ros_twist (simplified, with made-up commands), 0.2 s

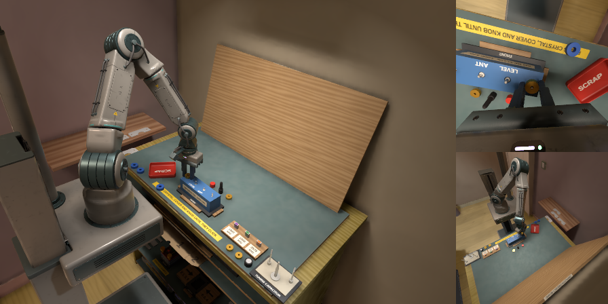R 411 65 910, 0 1 -100, -33 94 1, 26. Base. Camera -179 -739 1700, 59 58 -56, 73 -68 7

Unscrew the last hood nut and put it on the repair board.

twist: {linear: {x: 0.000, y: 0.000, z: 0.000}, angular: {x: 0.00, y: 0.00, z: 2.05}}
gripper: {position: 0.000}
cmd_vel: {linear: {x: 0.000, y: 0.000}, angular: {z: 0.00}}
